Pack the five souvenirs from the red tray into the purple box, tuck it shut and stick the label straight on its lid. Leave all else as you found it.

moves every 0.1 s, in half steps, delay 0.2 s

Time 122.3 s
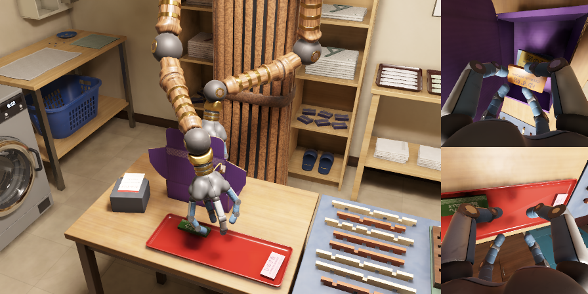C533 R496732498521594473532467411076t500452679i547500679m500548679r452500679e452626609 L483723562485591461458530586052t500542678i531500674m500470674r458498678e582640641

R498498502 L500500502
hold
hold
hold
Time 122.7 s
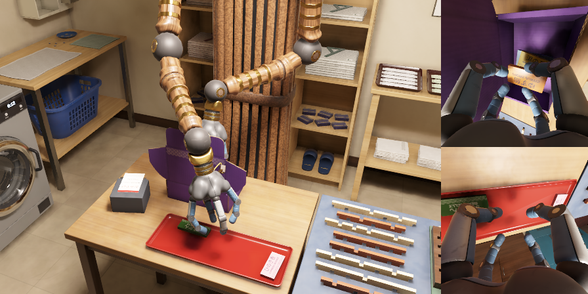C533 R496732498521594473532468411076t500452679i547500679m500548679r452500679e452625609 L483723562484591461458530586052t500542678i531500674m500470674r458498678e583640642

L499498504
hold
hold
hold
R501520504 L498528498
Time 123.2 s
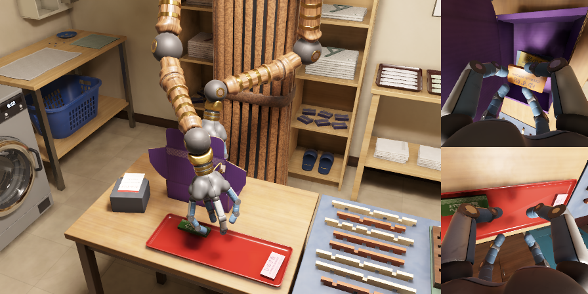C533 R496732498521594473532468411076t500452679i547500679m500548679r452500679e452625609 L482723563484591461458530586052t500542678i531500674m500470674r458498678e583640642

R501540504500498500500 L495556495
R499550504 L495566495
R498546502 L497564496500500500500
R500536502 L500550500
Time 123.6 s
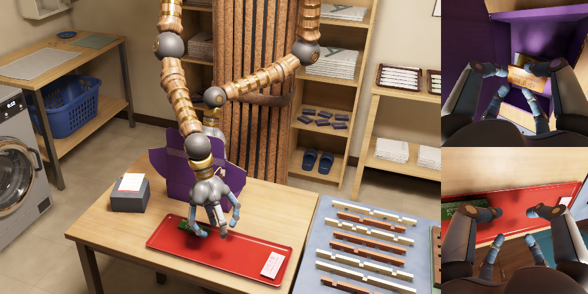C533 R496738498522594474533468411076t500452679i547500679m500548679r452500679e453624607 L482731562484591461458530586052t500542678i531500674m500470674r458498678e581640640

R499524504 L500532502
R493510507 L500514502
R487502509
R478498504
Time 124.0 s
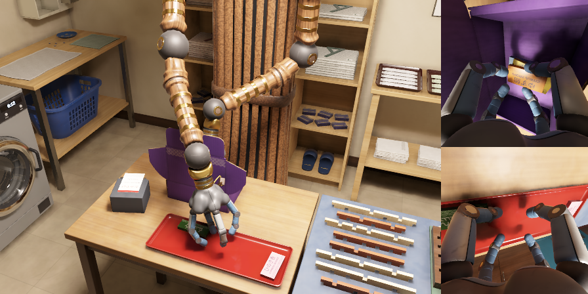C533 R495745499522594474533468411076t500452679i547500679m500548679r452500679e458621601 L481741561484591461458530586052t500542678i531500674m500470674r458497678e578641636

R471496496
R468498492
R468498492
R466498494
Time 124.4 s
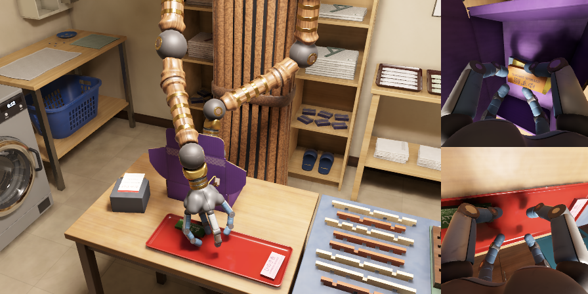C533 R490745498522594474533468411076t500452679i547500679m500548679r452500679e456620601 L481741561484591461458530586052t500542678i531500674m500470674r457497678e578641636

R469492498
R475472507500500500500
R481454520502500498500
R465456541506502497500e449536565
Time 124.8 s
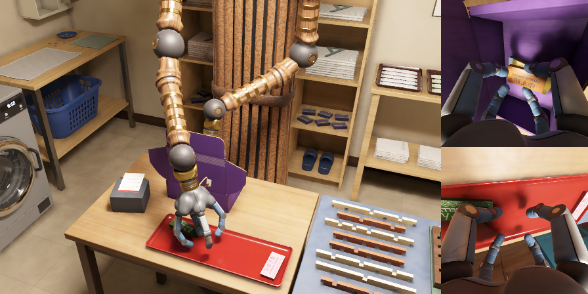C533 R484744497522594474533468411076t500452679i547500679m500548679r452500679e454620600 L481741561484591461458529586052t500542678i531500674m500470674r457498678e578641636

R443468564509504496500e451534571
R444480560515504493500e466520547
R463488540518504490500
R481494520515504493500
